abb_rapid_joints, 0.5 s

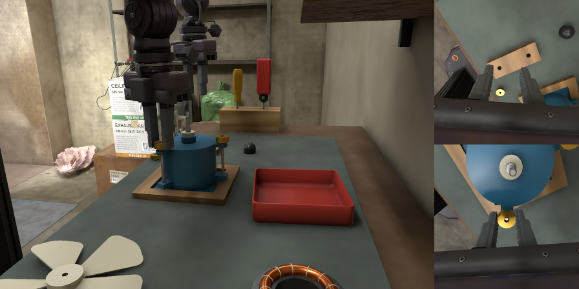R joints 72 21 -102 90 -71 -17 89, 426 -53 965, 0 0 -100, 93 -36 0, 24. L joints 98 52 -127 111 -59 -7 -154, 408 246 1015, 1 0 -100, 86 -51 1, 36. Torso joints 931. Base. Camera 656 -604 1131, -22 93 -29, 98 22 -3
T_ROB_R: MoveAbsJ [72.2,21.2,-101.7,89.6,-71.2,-16.9,88.5], vmax, fine, tool0;
T_ROB_R: g_MoveTo 23.6;
T_ROB_L: MoveAbsJ [97.6,51.9,-126.7,111.3,-59.2,-6.7,-154.4], vmax, fine, tool0;
T_ROB_L: g_MoveTo 36.5;
Set_torso [930.6];
Set_base [0.0,0.0,0.0];

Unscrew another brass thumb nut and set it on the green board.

T_ROB_R: MoveAbsJ [80.4,18.7,-113.1,91.4,-63.8,-10.3,30.9], vmax, fine, tool0;
T_ROB_R: g_MoveTo 0.3;
T_ROB_L: MoveAbsJ [97.5,51.9,-126.7,111.2,-59.0,-6.8,-154.5], vmax, fine, tool0;
Set_torso [931.7];
Set_base [0.1,0.0,0.0];
